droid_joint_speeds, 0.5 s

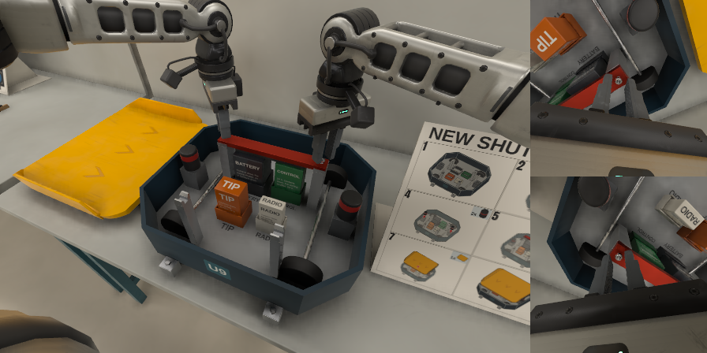R joints 92 -1 -88 59 -89 92 -164, 505 46 179, 0 0 -100, -70 71 0, 19. L joints 108 44 -114 82 -75 81 164, 515 270 180, 0 0 -100, 77 64 0, 20. Torso joints 461. Base. Head 20 45. Camera 116 28 487, 67 24 -71, 34 -94 0

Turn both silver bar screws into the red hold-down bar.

[-0.02, 0.00, -0.01, 0.00, -0.01, -0.02, 0.00, 1.00, -0.02, 0.00, -0.01, 0.00, -0.01, -0.03, 0.01, 1.00, 0.000, 0.000, 0.000, 0.000, 0.00, 0.00]
